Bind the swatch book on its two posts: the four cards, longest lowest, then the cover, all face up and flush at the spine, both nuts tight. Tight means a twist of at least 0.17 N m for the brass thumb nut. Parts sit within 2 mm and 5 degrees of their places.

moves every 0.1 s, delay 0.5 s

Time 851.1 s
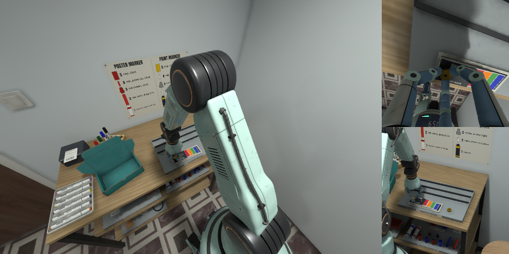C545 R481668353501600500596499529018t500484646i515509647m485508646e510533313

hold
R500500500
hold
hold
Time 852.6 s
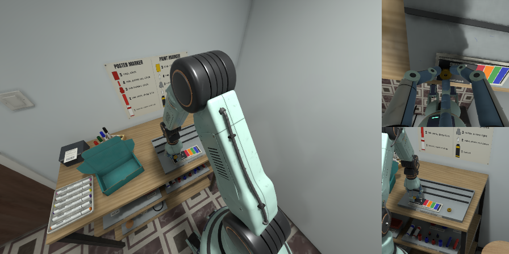C545 R481668353501600500599499514023t500481647i518509647m484511646e510533313

hold
hold
hold
R500500500500499500500t500502499i497498499m503499499
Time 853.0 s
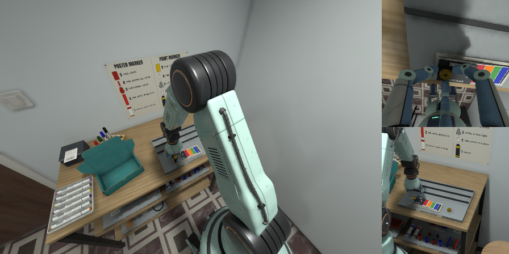C545 R481668353501600500599499514034t500475646i522513646m478513646e510533313

R500500500500497500500t500510497i487493495m512493495
R500500500500496500500t500504499i495497498m504497498
R500500500500493500500t500510496i487492494m513492494
R500500500500475500500t500495502i505503502m495503503
R500500499499456500500t500494503i506503503m494504504
R500500499499447500500t500493503i507503503m493506504
R500500500500445500500t500497501i503501501m497502501
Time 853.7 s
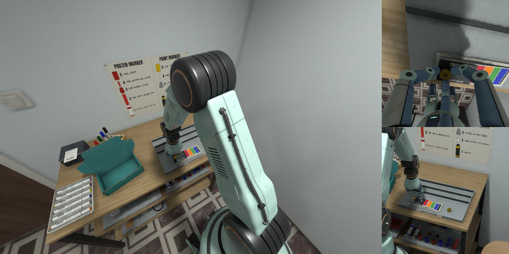C545 R481668353501600500599499517022t500481645i517510645m484509644e510533313

R500500500500445500500t500500499i499500500m500500499
R500500500500444500500
R500500500500444500500t500501500
R500500500500445499500t500501500
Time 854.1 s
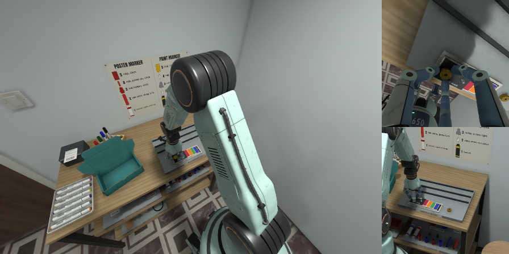C545 R481668353501600500581500559030t500477647i520512647m480511647e510533313

R500500500500444499500
R500500500500449500500
R500500500500467500500
R500500500500486500500
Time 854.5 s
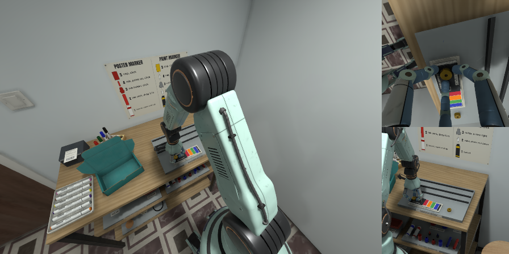C545 R481668353500600500512500599032t500476646i521512647m479512646e510533313

hold
hold
Rt500505500i495497499m504498500
hold
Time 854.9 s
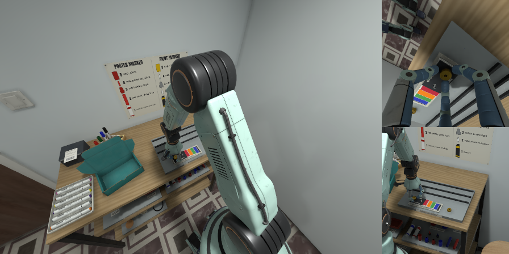C545 R482668353500600500439500579032t500477647i520512647m479512646e510533313

Rt500505500i495497500
Rt500505500i496498500m504498500
Rt500505500i501500500m499500500
Rt500504498i495496497m505497497
Rt500511493i484490490m516491491
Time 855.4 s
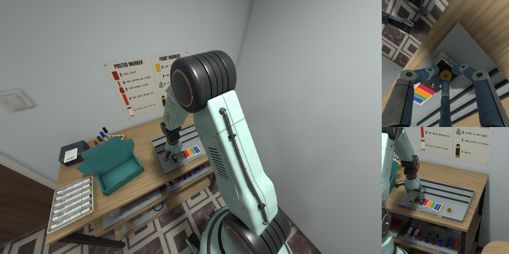C545 R482668353501600500434500576030t500478647i519512647m480512646e510533313

R500500501t500518489i475485484m524486485
Rt500514492i480489488m519489489
Rt500514493i481490489
hold
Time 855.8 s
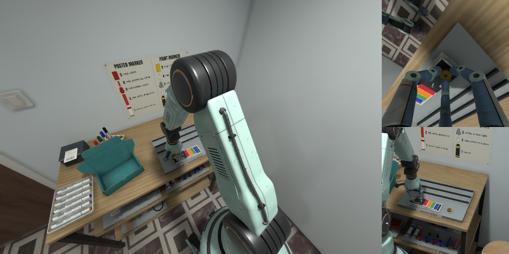C545 R482668353501600500435500576022t500483647i516510647m482511647e510533313

hold
R500500500500508500500
R500500500500515500500
R500499500500511500500
R500499499500504500500t500516492i477490487m520486488
R500499499500501500500t500518490i474489484m522484485
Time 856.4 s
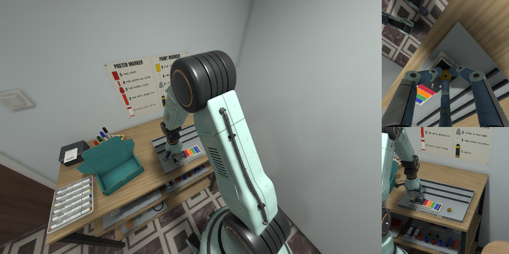C545 R482668353501600500435500576019t500484646i514509646m484509646e510533313

Rt500520489i472488482m524482483
R500500500500502500500
R500500500500509500500
R500499500500515500500i471489482m523482484
